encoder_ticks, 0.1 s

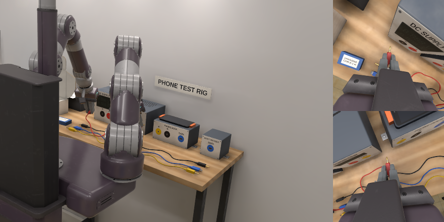R joints -38 34 5 95 -34 34 77, 492 60 74, 40 -8 -91, -22 -98 -1, 11. L joints 19 22 7 115 1 10 2, 485 331 72, 40 13 -91, 37 -93 3, 11. Torso joints 636. Base. Camera -783 -817 657, 82 48 -31, 53 -84 9
1617,2431,2110,3132,1667,2434,2922,11,2259,2301,2131,3359,2061,2166,2074,11,636,0,0,2048

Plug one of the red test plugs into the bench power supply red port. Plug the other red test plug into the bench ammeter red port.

1593,2453,2100,3105,1694,2421,2834,0,2279,2292,2156,3338,2281,2182,1750,0,636,0,0,2048
